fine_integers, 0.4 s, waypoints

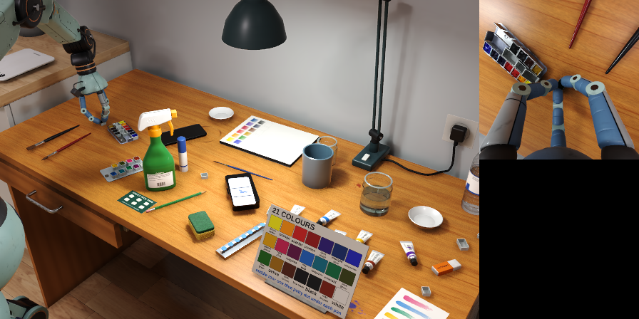R 554 200 773, -5 -26 -97, 18 95 -26, 9, tips 0 -11 144, 14 4 146, -12 4 146. Base. Camera -443 -1009 1615, 68 47 -56, 56 -83 -1
55398,20014,77288,-2824,-30771,4075,944,0,-1089,14422,1367,441,14614,-1216,431,14578,0,0,0

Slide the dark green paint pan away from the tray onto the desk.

55361,19886,77290,-2823,-30760,4083,7082,0,-5611,15035,4963,2842,15014,-4921,2835,14980,10,-68,0
